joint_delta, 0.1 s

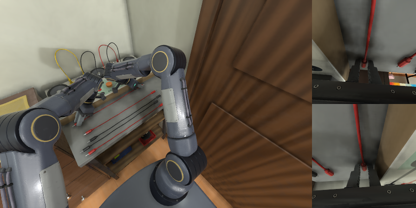R joints 2 41 12 82 -69 81 -60, 554 -331 17, 5 -64 -77, 100 8 0, 17. L joints -35 62 -5 60 -41 98 -44, 523 55 16, -5 64 -77, -100 -8 0, 17. Torso joints 298. Base. Camera 33 -49 546, 50 -39 -77, -62 -79 0

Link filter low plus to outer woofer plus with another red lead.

R502498501501502497500483 L500501500499500500500483 B500500500
